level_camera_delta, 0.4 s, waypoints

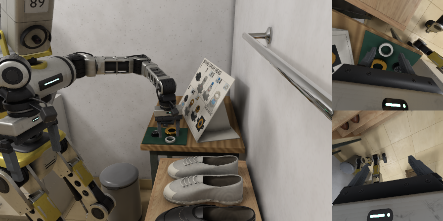R -308 329 503, 0 100 0, -31 0 -95, 110. L -10 520 960, 0 100 0, -100 0 -8, 62. Base. Camera 1378, -2 39 92, 100 4 0

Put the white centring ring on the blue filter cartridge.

R500500500 L505517502500501500500 B500500500
